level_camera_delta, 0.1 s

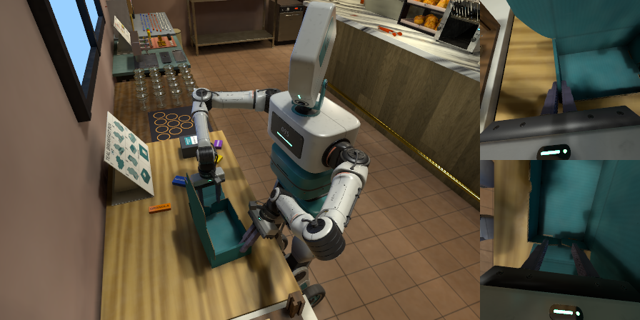R -125 920 829, 0 100 0, -91 0 -41, 61. L 13 948 625, -52 83 -23, -40 0 92, 10. Base. Camera 1008, 0 64 77, 100 0 0

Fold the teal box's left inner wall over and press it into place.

R510484492500490500494 L498502501500500499499 B500500500
